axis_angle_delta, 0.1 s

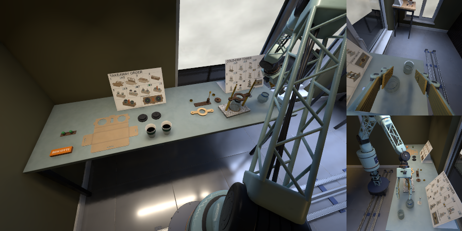R 704 -796 186, 1 -65 -76, -100 -1 0, 82. Base. Camera 56 191 847, 64 -16 -75, -24 -97 0

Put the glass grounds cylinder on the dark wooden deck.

position: -2.1 -2.5 -3.6; rotation: -0.80 0.00 -0.60 1.0
base: 0.0 0.0 0.0
